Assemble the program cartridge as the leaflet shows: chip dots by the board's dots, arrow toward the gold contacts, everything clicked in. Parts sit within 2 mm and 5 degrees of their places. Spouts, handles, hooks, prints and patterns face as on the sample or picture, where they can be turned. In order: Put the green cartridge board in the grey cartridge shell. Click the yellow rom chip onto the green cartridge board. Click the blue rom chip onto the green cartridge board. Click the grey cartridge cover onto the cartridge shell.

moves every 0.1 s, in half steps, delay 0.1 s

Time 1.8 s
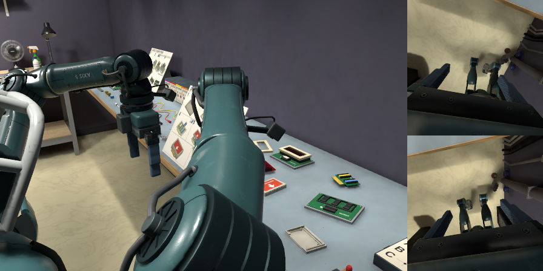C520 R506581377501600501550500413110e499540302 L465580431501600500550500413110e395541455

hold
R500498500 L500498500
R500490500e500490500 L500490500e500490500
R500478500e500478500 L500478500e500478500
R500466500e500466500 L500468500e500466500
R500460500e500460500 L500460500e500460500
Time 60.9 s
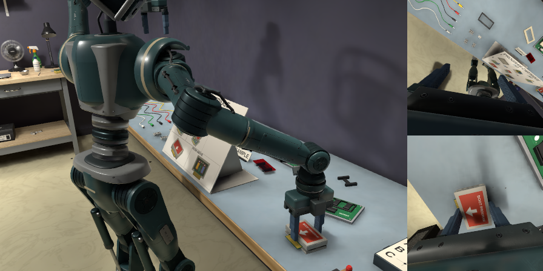C520 R562639440500600501594499533059e495550427 L454525630501600500575500433110e380486631

R498526500
R498530500
R498524500
R498516500
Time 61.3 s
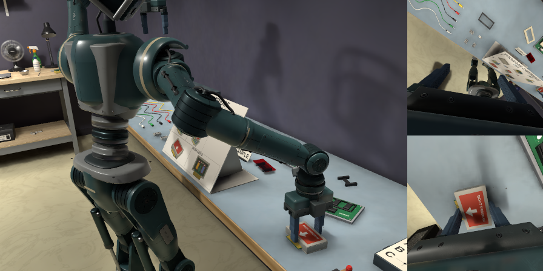C520 R562640440501600500594499533059e496551427 L453525631501600500575499433110e380486631

R498510500
R498504500
R498502500
hold
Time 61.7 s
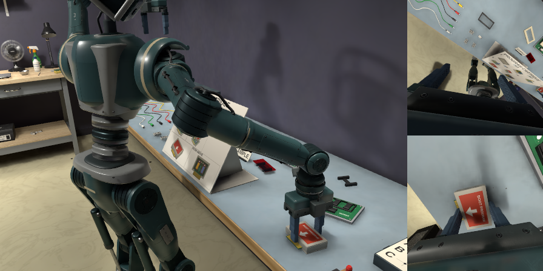C520 R562640440501600500594499533059e496551427 L454525631501600500575499433110e380486631

hold
R498500500
R498498500
R498496500
R500494500
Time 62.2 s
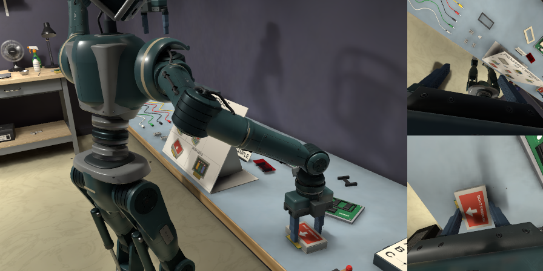C520 R562640440501600501594499533059e496551427 L454525630501600500575500433110e380486631

R500494500
hold
hold
hold
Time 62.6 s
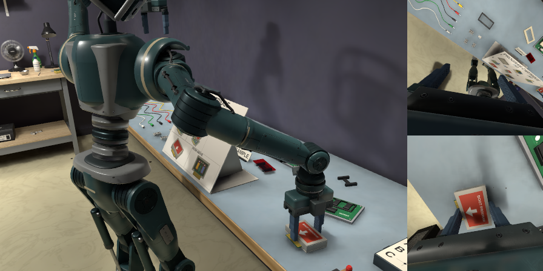C520 R562639440500600501594499533059e495550427 L454525630501600500575500433110e380486631

R500504500
R500508500500500500513
R500508500
hold
hold
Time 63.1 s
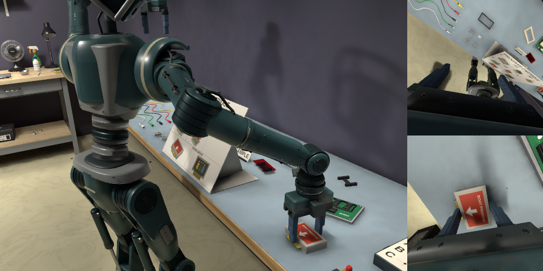C520 R562640440500600501594499533070e496550427 L454525630501600500575500433110e380486631

R502498500
R502490500
R500480500e492502498
R498462500
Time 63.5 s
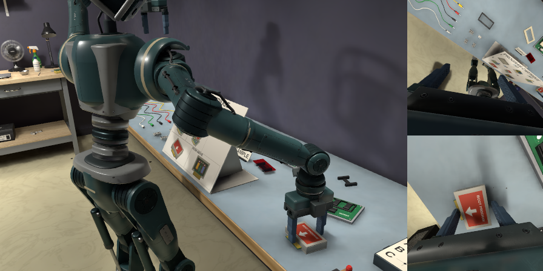C520 R562640440500600501594499533072e496550427 L454525630501600500575500433110e380486631

R498446500
R494428502
R490418506e474476493
R484422511e468482493
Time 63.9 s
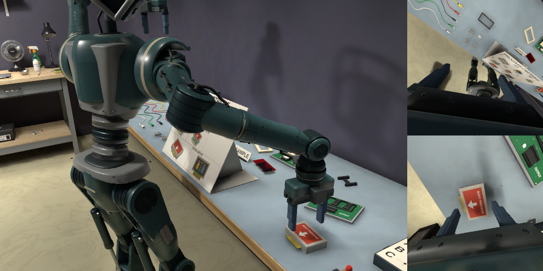C520 R561629440500600501594499533072e492547426 L454525630501600500575500433110e380486631

R483436513e472488495
R486458509e482484497
R490476504e490488498
R496488502e498498500
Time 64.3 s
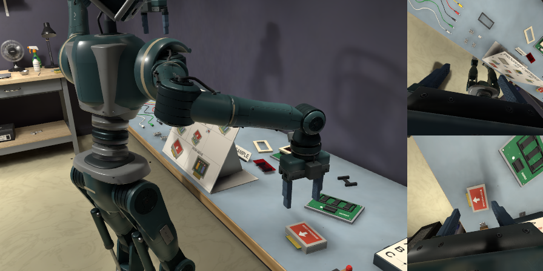C520 R558615442501600501594499533072e486543425 L454525630501600500575500433110e381486631

R498496502
hold
hold
hold
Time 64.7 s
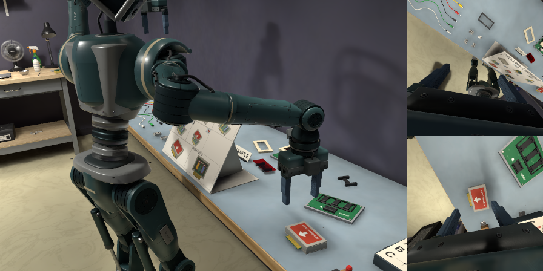C520 R558614443500600501595499533072e485543425 L454525630501600500575500433110e380486631

hold
hold
hold
hold
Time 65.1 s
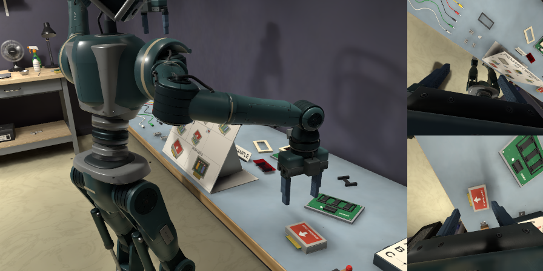C520 R558614443500600501595499533072e485543425 L454525630501600500575500433110e380486631

hold
hold
hold
hold
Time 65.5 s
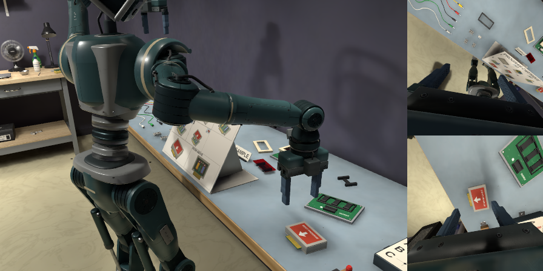C520 R558614443500600501595499533072e485543425 L454525630501600500575500433110e380486631

done
